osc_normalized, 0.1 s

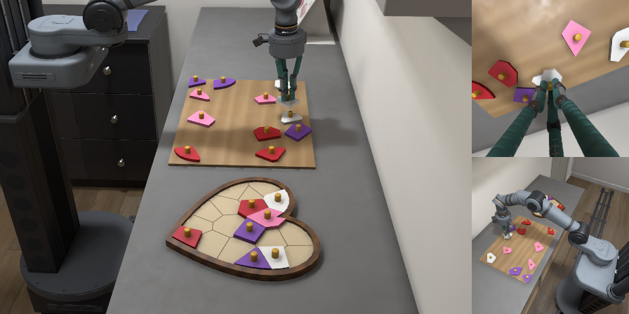R 715 33 880, 6 1 -100, -32 95 -1, 14. Base. Camera 659 -1393 1622, -6 83 -56, 100 7 0

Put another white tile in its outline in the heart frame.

[-0.071, -0.174, 0.002, 0.010, 0.007, -0.251, 0.88, 0.000, 0.000, 0.000]
